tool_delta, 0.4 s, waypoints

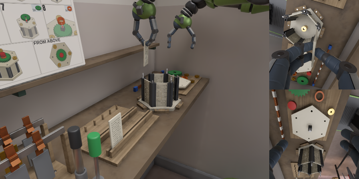R 233 148 981, -7 98 -20, 94 0 -33, 100, tips 0 -59 145, 12 58 147, -12 57 146. L 42 97 759, 6 100 -4, -94 7 34, 0, tips 0 8 145, 12 -8 146, -12 -8 146. Base. Camera 351, -1 36 93, 100 3 0

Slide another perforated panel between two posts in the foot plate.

R500500500500500500501t500501500i500501500m500501500 L491503543500500523500t500492497i500506497m500507497 B500500500
